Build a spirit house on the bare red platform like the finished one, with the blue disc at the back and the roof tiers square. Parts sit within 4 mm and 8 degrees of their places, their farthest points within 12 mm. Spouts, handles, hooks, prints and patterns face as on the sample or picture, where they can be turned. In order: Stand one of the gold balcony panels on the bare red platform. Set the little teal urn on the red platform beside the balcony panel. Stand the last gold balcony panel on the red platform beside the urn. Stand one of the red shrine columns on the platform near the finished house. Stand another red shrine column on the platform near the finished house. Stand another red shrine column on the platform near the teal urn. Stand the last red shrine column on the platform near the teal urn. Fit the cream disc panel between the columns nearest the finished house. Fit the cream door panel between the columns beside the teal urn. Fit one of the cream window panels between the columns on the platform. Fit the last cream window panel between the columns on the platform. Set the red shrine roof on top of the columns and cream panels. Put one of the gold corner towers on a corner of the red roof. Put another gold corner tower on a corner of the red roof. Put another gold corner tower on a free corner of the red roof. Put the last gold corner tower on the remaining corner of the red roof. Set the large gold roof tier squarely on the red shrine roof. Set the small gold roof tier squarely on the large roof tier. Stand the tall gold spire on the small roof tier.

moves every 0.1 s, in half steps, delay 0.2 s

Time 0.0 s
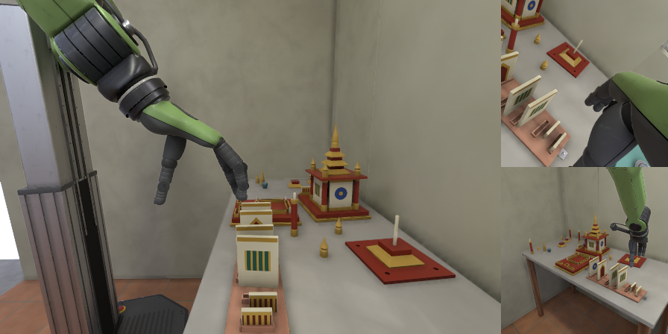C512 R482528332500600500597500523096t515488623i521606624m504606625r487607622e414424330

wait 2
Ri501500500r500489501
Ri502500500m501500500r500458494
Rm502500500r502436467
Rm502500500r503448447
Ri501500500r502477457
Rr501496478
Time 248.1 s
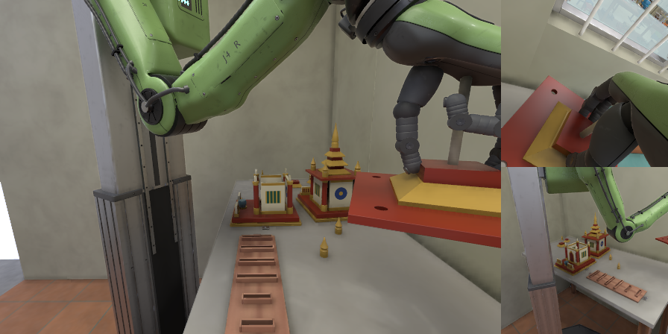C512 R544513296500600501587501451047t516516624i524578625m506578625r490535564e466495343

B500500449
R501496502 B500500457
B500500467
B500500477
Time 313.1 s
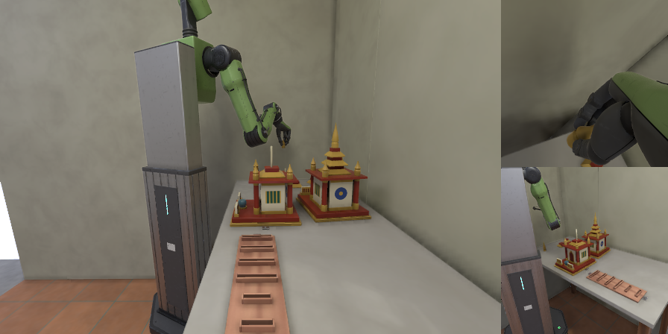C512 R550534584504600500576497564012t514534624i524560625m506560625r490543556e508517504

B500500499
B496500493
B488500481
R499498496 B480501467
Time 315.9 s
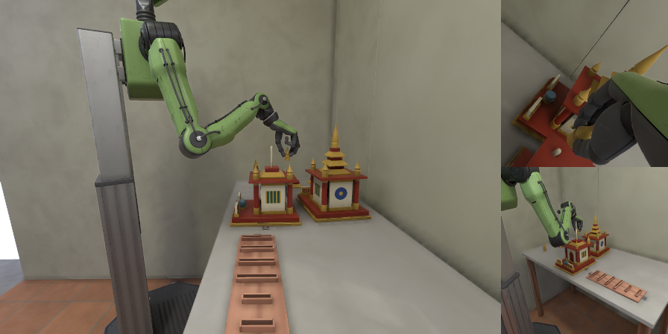C512 R537532472504600500599496510011t514534624i524560625m506560625r490543556e458517428

R498528501500498500500
R498524501500498500500
R498514501
Rt502509497i499496499
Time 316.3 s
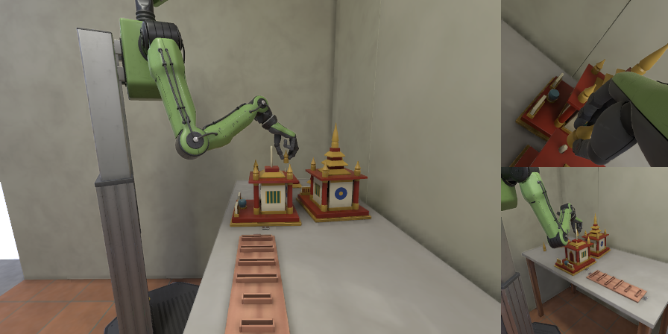C512 R536537472504600501599496511011t514534624i524560625m506560625r490543556e455517427

Rt502507498i500497499m499495498r500501499
R501500502
Rt501507498
R500504500500500500500
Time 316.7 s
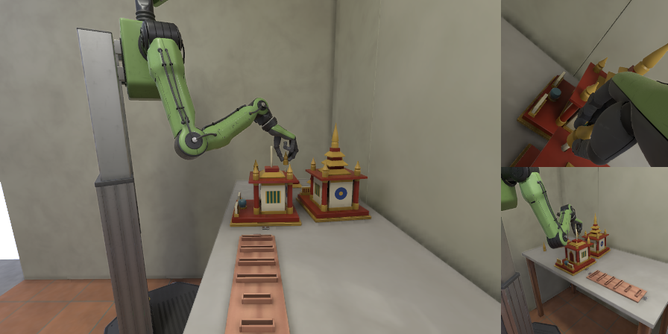C512 R536538472504600501599496511012t515534624i524560625m506560625r490543556e455517427

R500510500
R500512500
R500512500
R500512500
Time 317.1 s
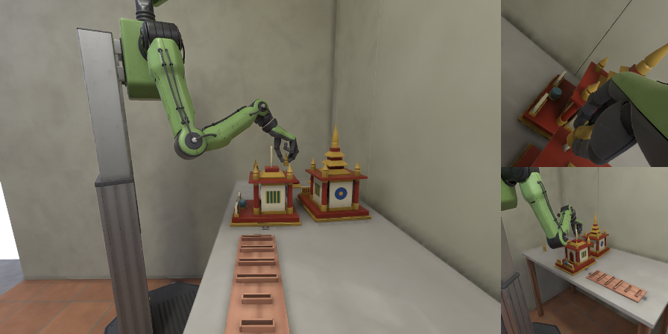C512 R536539472504600501599496511012t515534624i524560625m505560625r490544555e454517427

R498510501500500500500
R498510501
R500510500500500500500
R500506500
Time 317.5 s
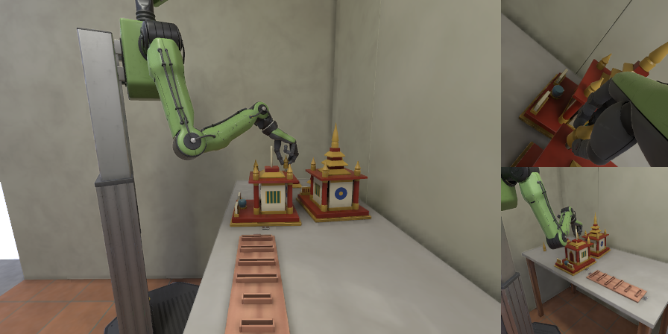C512 R536542472503600501599497512012t515534624i524560625m505560625r490544555e453518427

R500502500
Rt499507498i499496499
hold
R500500500
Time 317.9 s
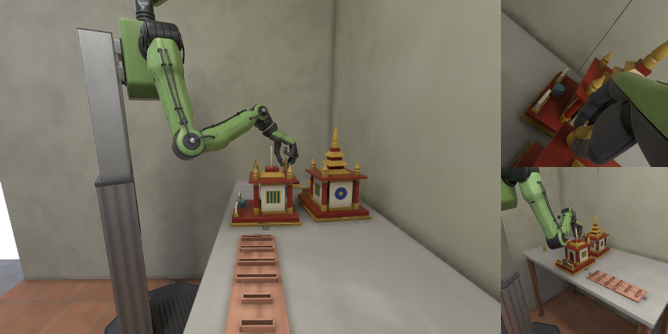C512 R536543472503600501599497512012t515534624i524560625m505560625r490544555e453518427

R499506498
R498512497t501508498
R498516497500498500500m501496498
R499516498t501509497i499496499
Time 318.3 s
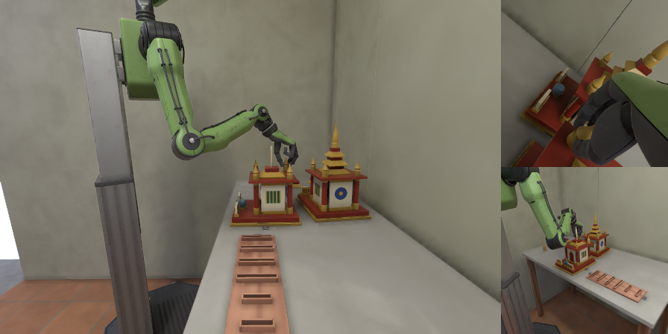C512 R536544472503600502599497512011t514534624i524560625m505560625r490544555e452518427

hold
Rt500510497i499495499m500495498
R500508500t500511497i499494498m500494498
hold
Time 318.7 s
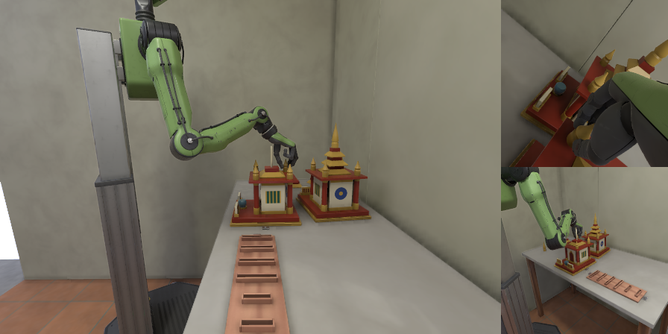C512 R536545472504600502599496513011t515534624i524560625m506560624r490544555e452518426

Rt500508497i499496498m500496498
R500504500t500503499i499499500m500499499
R500502500500500500500t500499500i500501500m500501500
R503500500t500498500i500502500m500502500
Rt500497500i500504500m500504500
R500502500t500496500i500505500m500505500
R500498500t500490500i500509500m500508500r500498504
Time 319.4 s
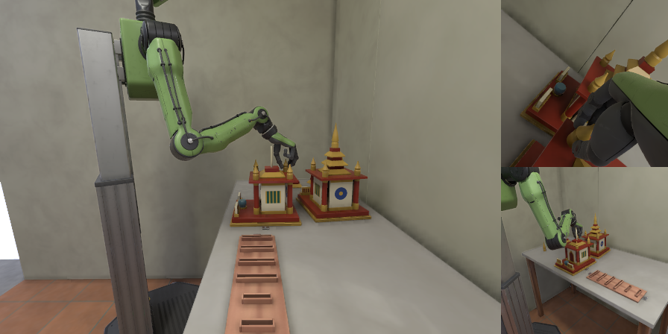C512 R536545472504600502599496513015t514532624i524561625m506561624r490544555e452518426

R498482501t501492501m500507501r500497506
R500462500500502500500r500498507
R504446492497506500500r500499506
R508440484497510500500m500501500r500500505
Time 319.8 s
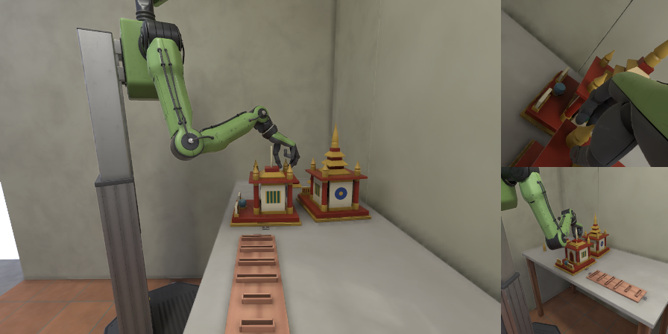C512 R536542472504600501599496512032t515523624i524570625m506570625r490541560e453518426

R514454475496514501500
R519474472496514501500
R513490481
hold
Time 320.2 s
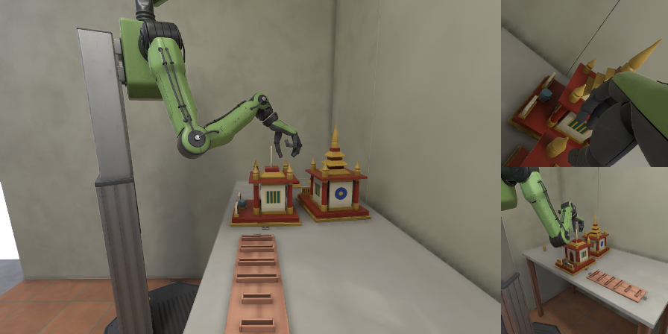C512 R539532467504600499600496504034t515522625i524571625m506571625r490541566e460515424

hold
hold
B498500504
B493500515
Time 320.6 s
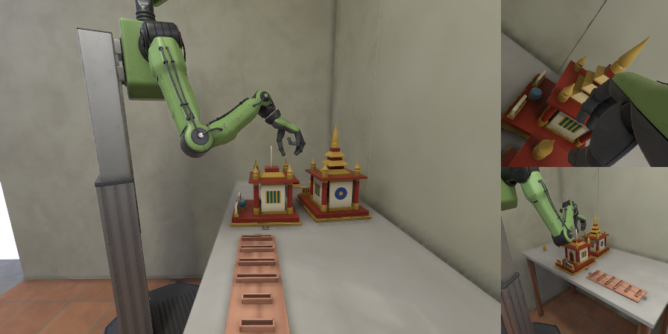C512 R540531466504600498600496502034t515522625i524571625m506571625r490541566e461515424

B487500532
R496498501 B481499548
B475499560
R497498502 B472498567
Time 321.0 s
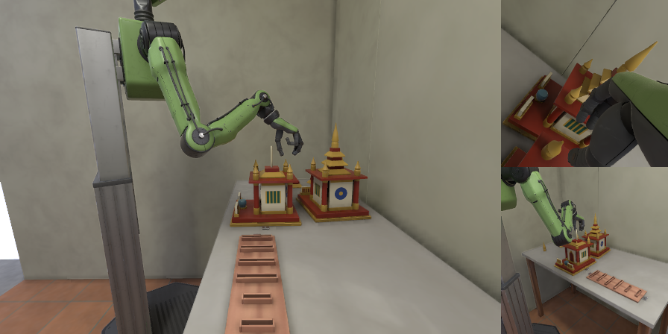C512 R537531472504600498600496508034t515522625i524571625m506571625r490541566e460515427

B471498570
B472498568
B474498561
B479499551
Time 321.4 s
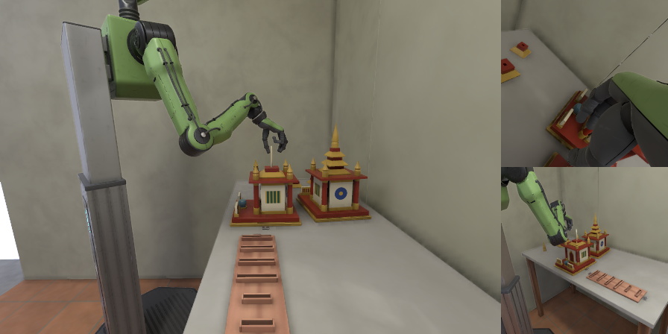C512 R523531493504600499596496528034t515522625i524571625m506571625r490541566e457515433

B484499536
R503502500 B491499520
R503502500 B500500509
R502502499 B511500513
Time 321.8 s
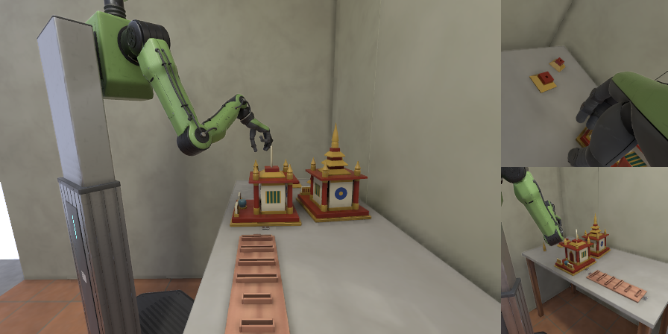C512 R512531506505600500591496541034t515522625i524571625m506571625r490541566e456515437

B523500528
R503502508 B534501545
B542502558
R501502509 B548502566
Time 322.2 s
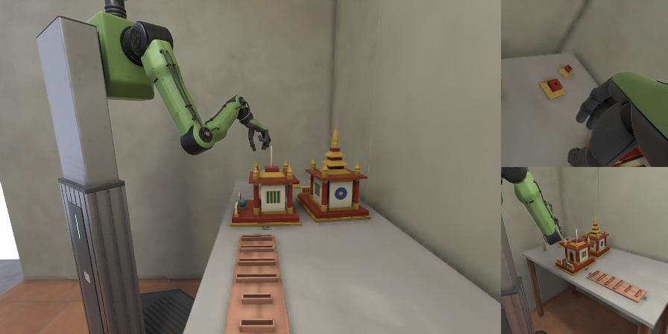C512 R512531523505600501587496549034t515522625i524571625m506571625r490541566e462515450

B551503568
B550503568
B545502561
B538502550
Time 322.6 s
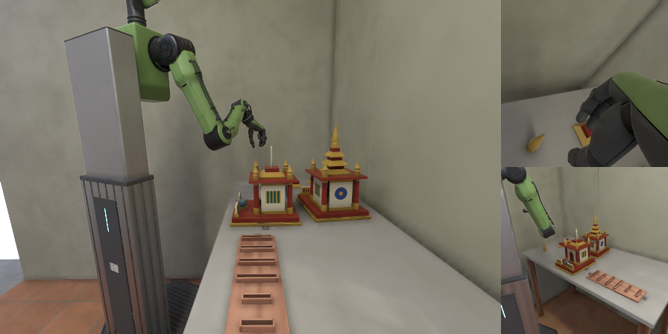C512 R509531563504600501577496564034t515522625i524571625m506571625r490541566e473515485

B528501539
B516500522
hold
R500498490
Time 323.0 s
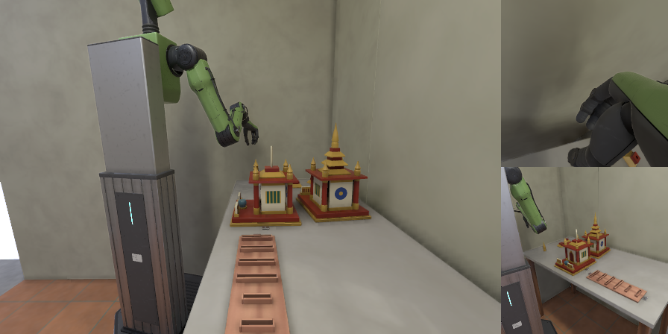C512 R501532593504600501567497574034t515522625i524571625m506571625r490541566e477515507

R500498493
hold
hold
hold
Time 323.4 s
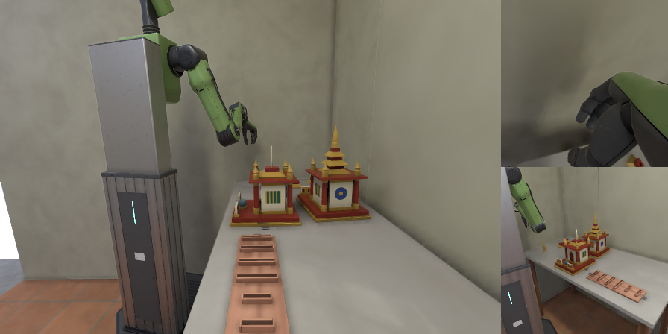C512 R501531592504600502567496574034t515522625i524571625m506571625r490541566e477515506

hold
hold
R510510497498506501500t500494499i499507500m500507500
R524522495497512502500t500490499i499511500m500511500
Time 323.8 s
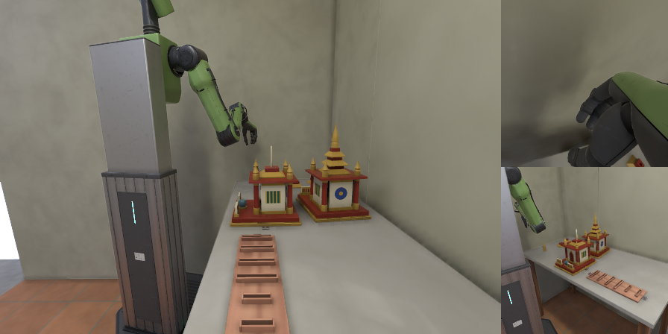C512 R501531593504600501567496574034t515522625i524571625m506571625r490541566e477515507

R540536491498520504500t500491500
R553546484496526505500i500505500
R564554476496532505500
R572558470496536505500t500499500
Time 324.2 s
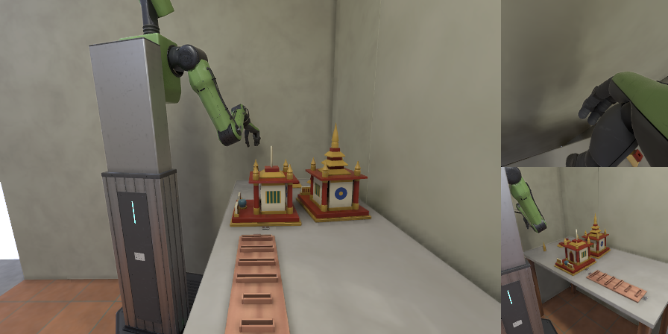C512 R507537591502600499575499566053t515513624i523581625m506581625r490541566e480513505

R578558464497538502500
R578554458498536501500
R579550453499536498500
R581548449499538498500
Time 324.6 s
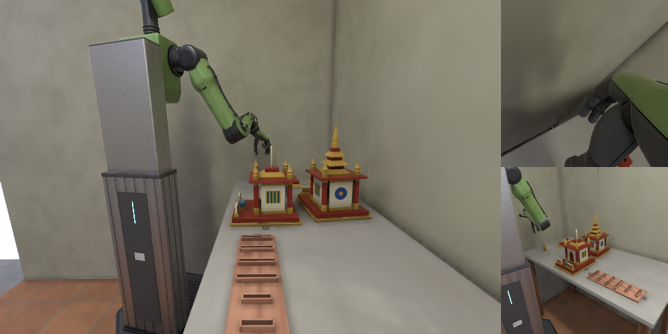C512 R523550584498600497590503543055t515512624i523582625m506582625r490541566e487510502

R584544445500536497500
R581540442501534494500
R581536437501534494500
R578534434501532494500
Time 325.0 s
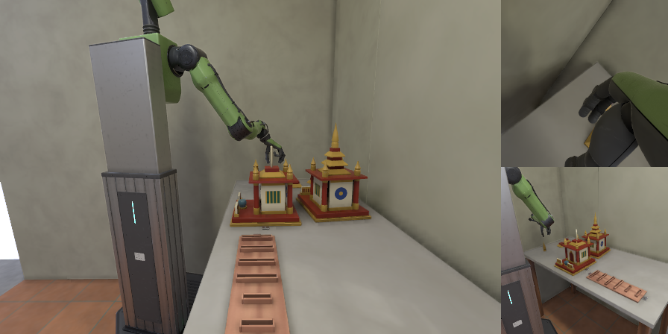C512 R540561573498600497599502517055t515512624i523582625m506582625r490541566e493506499

R572532436501528494500
R563528440503522493500
R546524455502514496500
R529522469500506497500
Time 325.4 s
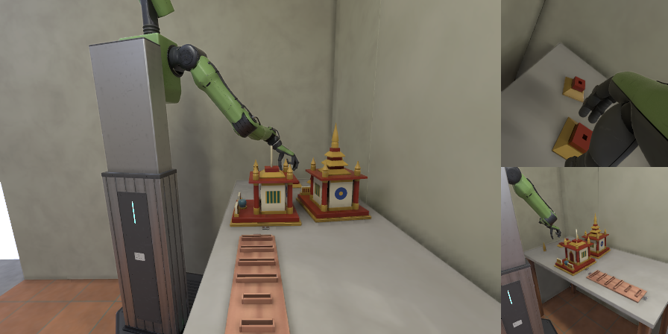C512 R557569560502600498600498494055t515512624i523582625m506582625r490541566e497503497

R514512485
hold
R499498498
hold
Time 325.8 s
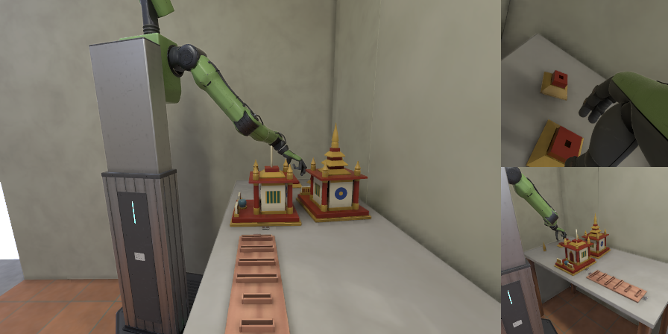C512 R562573554503600499599497490055t515512624i523582625m506582625r490541566e498502497

R500502500
R500516500501496502500
R501530502502494503500
R501534502502494503500
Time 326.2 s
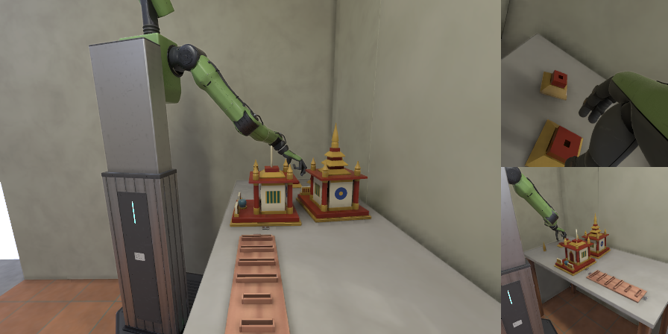C512 R562573554503600499599497490055t515512624i523582625m506582625r490541566e498503497

R501530502501492502500
R500526500501494502500
R499520498501496502500
R499512498
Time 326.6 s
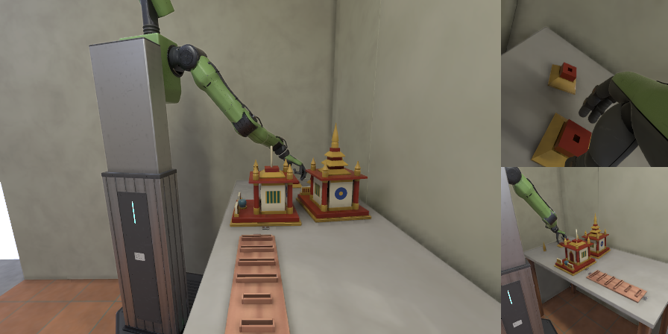C512 R562581554501600500600499496055t515512624i523582625m506582625r490541566e496504500

hold
hold
hold
Rt500505500i500495500m500495500
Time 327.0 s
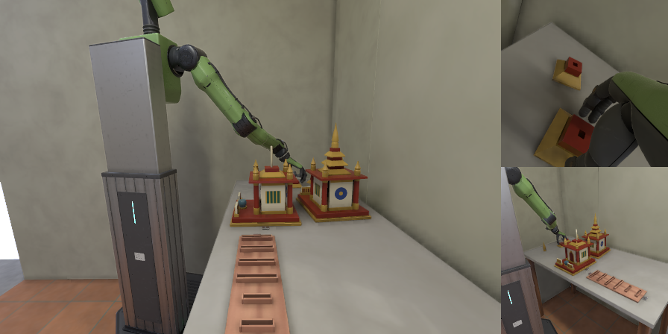C512 R562583554500600500600500497055t515512624i523582625m506582625r490541566e496504500

hold
Rt500505500i500495500m500495500
Rt500504500i500495500m500495500
Rt500504500m500495500
Rt500504500i500496500m500495500
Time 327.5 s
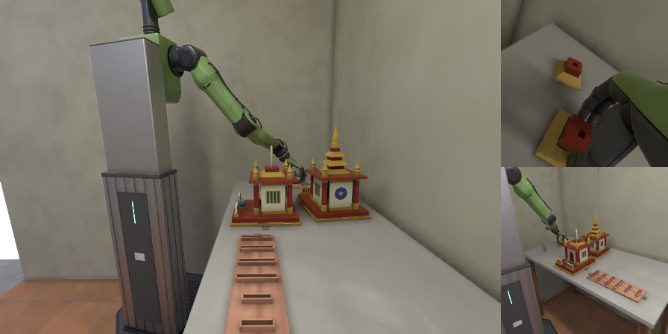C512 R562583554500600500600500497043t515518624i523575625m506575625r490541566e496504500

Rt500504500i500496500m500495500
Rt500501500i500496500m500498500
Ri500501500
Rt500508499i500499500m500497499r500500499
Rt501515497i500496499m500494498r500500497
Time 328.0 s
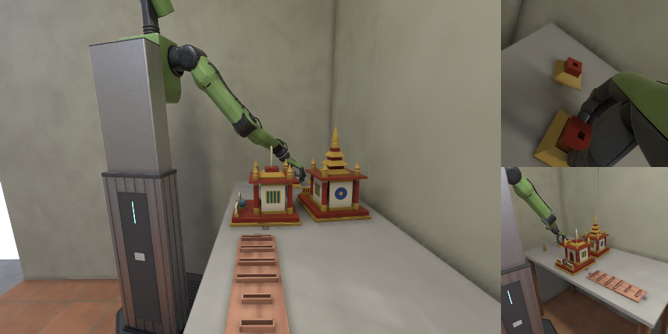C512 R562583554500600500600500497038t515519625i524572625m506572625r490541566e496504500

Rt501518496i499492498m500492497
Rr500500497
Rt501517496i499491498m499490497r500500497
hold
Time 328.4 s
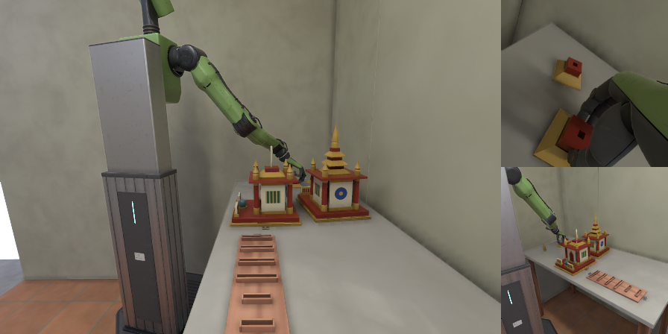C512 R562583554500600500600500497035t515522624i523572625m507571625r490541563e496504500

Rr500500497
hold
R498490501r500501497
R500476503499504498500
R497454512498508497500
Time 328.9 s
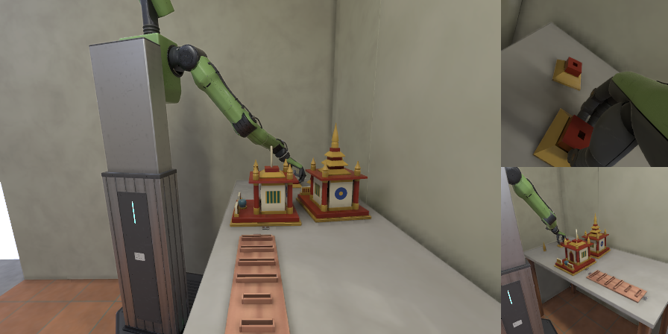C512 R562582554500600500600500497035t515521624i523572625m506571625r490541559e496504500

R491434529496506498500r500501498
R485420545494502499500
R478414555494498499500
R475410557494494499500
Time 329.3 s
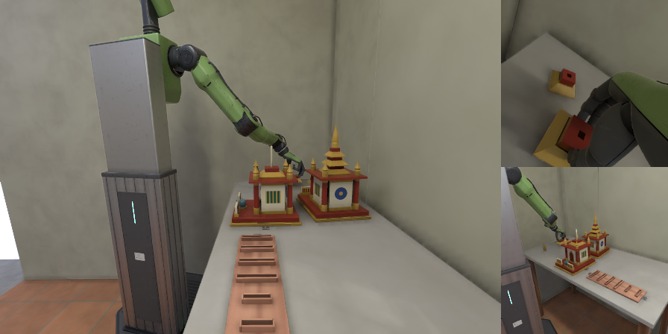C512 R561571558502600498600498493035t515521624i523572625m506571625r490542557e498502500

R470410554494490499500
R467408551493488500500
R465408544493488500500
R462406540494486499500
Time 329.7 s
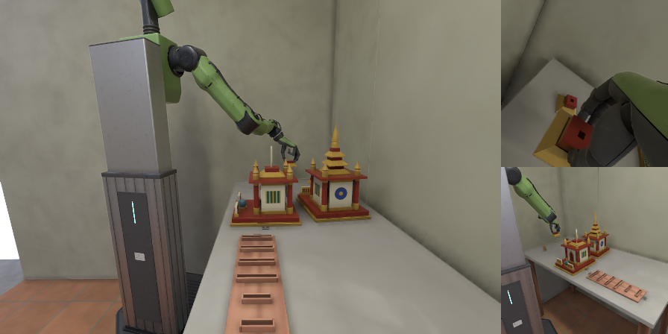C512 R555551570503600494600497498035t515521624i523571625m506571625r490543556e500501505

R460406534493484500500
R463412527493486500500
R465424520496488501500
R471440514496490501500
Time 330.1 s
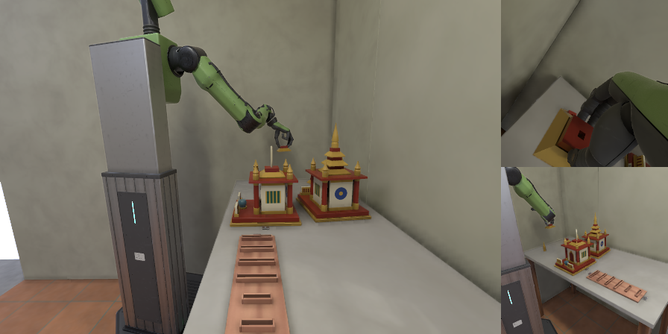C512 R546528578504599489599497511035t515521624i523571625m506571625r490543556e501499511

R479458508496492501500
R485476503
R494490502500498500500t500517496m500491498
R498498501
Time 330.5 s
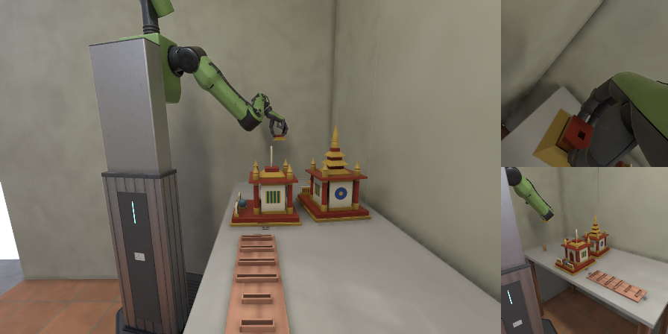C512 R542519580505599487599497516035t515521624i523571625m506571625r490543556e502498514

hold
hold
B498500497
B493500488
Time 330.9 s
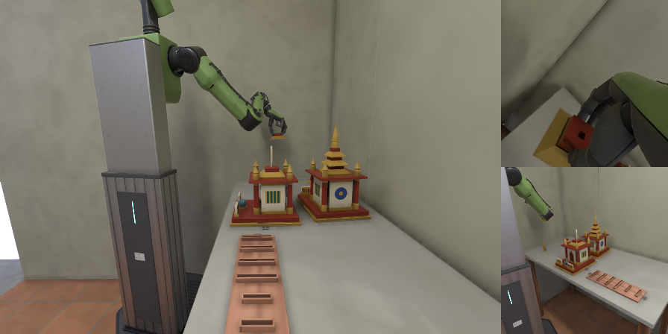C512 R541518580505599487599497517035t515522624i524571625m506571626r490543556e502498514

B485500475
R500498493 B476501461
R500496490 B469502447
B463502437
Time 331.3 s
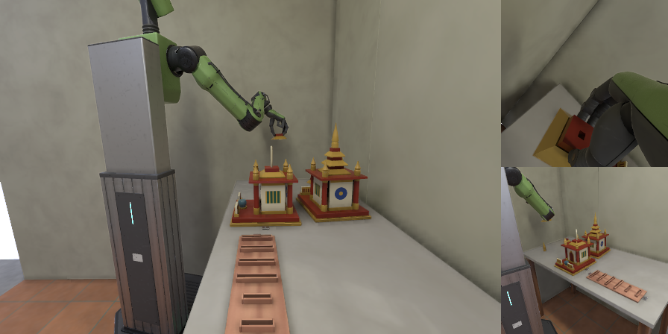C512 R544518571504599487599498513035t515522624i524571625m506571626r490543556e501498502

B458503430
R497498500 B454504424
B452504421
B451504422
